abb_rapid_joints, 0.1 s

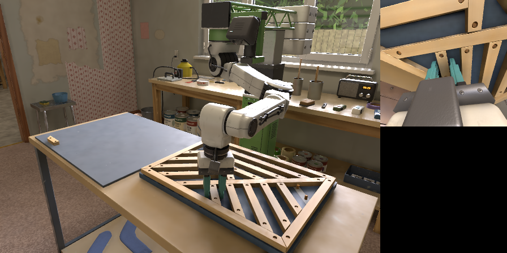R joints -71 79 85 67 -78 -91 139, 815 330 35, 0 0 -100, -71 70 0, 31. Torso joints 350. Base. Camera 1324 698 468, -69 -63 -35, -67 74 0
MoveAbsJ [-70.9,78.9,84.6,67.1,-77.8,-90.6,139.2], vmax, fine, tool0;
g_MoveTo 31.0;
Set_torso [350.5];
Set_base [0.0,0.0,0.0];

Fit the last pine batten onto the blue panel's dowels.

MoveAbsJ [-71.0,79.3,84.3,67.2,-78.0,-91.0,139.1], vmax, fine, tool0;
g_MoveTo 36.0;
